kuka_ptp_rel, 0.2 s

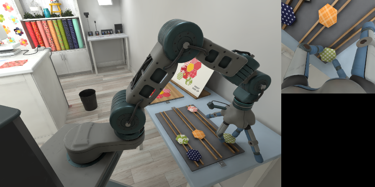R joints 67 0 27 99 0 54 -14, 288 -524 44, 0 0 -100, 62 -79 0, 48, tips 0 -33 157, 121 0 141, 0 34 157, -121 0 141. Torso joints 541. Base. Camera -216 -325 526, 80 29 -52, 31 -95 -4

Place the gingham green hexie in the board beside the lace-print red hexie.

PTP_REL {A1 -2.83, A2 -0.67, A3 -3.82, A4 4.53, A5 0.37, A6 -0.67, A7 3.24}
GRIP(44.9)
SET_index({index_x -1.6, index_y 0.0, index_z 1.6})
SET_ring({ring_x 1.6, ring_y 0.0, ring_z 1.6})
